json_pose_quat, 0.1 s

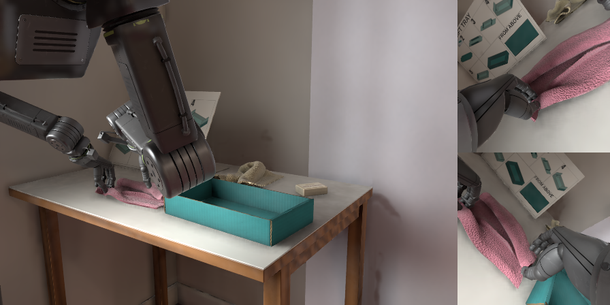R 408 47 805, 8 2 -100, 98 17 9, 34, tips 13 16 104, 18 62 106, 3 63 105, -10 63 102, -23 65 92. L 401 227 755, 5 0 -100, -99 -10 -5, 0, tips 15 -40 101, 18 -52 106, 4 -50 105, -10 -44 103, -23 -46 92. Base. Camera -332 -656 1082, 82 53 -20, 54 -84 -1
{"right": {"position": [0.408, 0.047, 0.805], "rotation": [0.026, 0.644, 0.764, 0.035], "gripper": 0.034, "thumb": [0.013, 0.016, 0.104], "index": [0.018, 0.062, 0.106], "middle": [0.003, 0.063, 0.105], "ring": [-0.010, 0.063, 0.102], "little": [-0.023, 0.065, 0.092]}, "left": {"position": [0.401, 0.227, 0.755], "rotation": [0.018, -0.742, 0.670, -0.018], "gripper": 0.000, "thumb": [0.015, -0.040, 0.101], "index": [0.018, -0.052, 0.106], "middle": [0.004, -0.050, 0.105], "ring": [-0.010, -0.044, 0.103], "little": [-0.023, -0.046, 0.092]}, "base": [0.000, 0.000, 0.000]}

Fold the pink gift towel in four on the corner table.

{"right": {"position": [0.402, 0.046, 0.803], "rotation": [0.038, 0.652, 0.756, 0.044], "gripper": 0.018, "thumb": [0.013, 0.025, 0.103], "index": [0.017, 0.057, 0.105], "middle": [0.003, 0.059, 0.105], "ring": [-0.010, 0.060, 0.102], "little": [-0.023, 0.061, 0.092]}, "left": {"position": [0.401, 0.228, 0.753], "rotation": [0.017, -0.743, 0.669, -0.017], "thumb": [0.020, -0.072, 0.076], "index": [0.017, -0.025, 0.092], "middle": [0.004, -0.036, 0.099], "ring": [-0.010, -0.044, 0.102]}}
